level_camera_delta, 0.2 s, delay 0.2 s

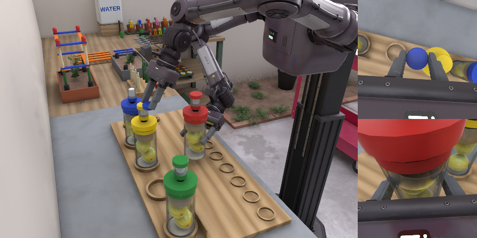R 47 598 924, -57 38 -73, -78 0 62, 77. L -94 431 862, -42 87 -26, -53 0 85, 39. Base. Camera 727, 0 49 87, 100 1 0

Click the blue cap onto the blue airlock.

R463498451500500500483 L458478605500553500487 B500500500
